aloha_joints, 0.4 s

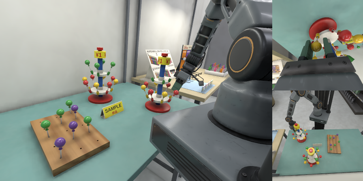R joints 34 44 103 34 43 -95, 473 -191 119, 17 35 -92, -57 80 20, 33. Torso joints 536. Base. Camera -72 400 365, 81 -49 -34, -49 -87 7
[0.592, 0.760, 1.790, 0.600, 0.743, -1.656, 0.36, 0.536, 0.000, 0.000, 0.000]

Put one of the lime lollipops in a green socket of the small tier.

[0.597, 0.748, 1.793, 0.593, 0.753, -1.653, 0.46, 0.536, 0.000, 0.000, 0.000]
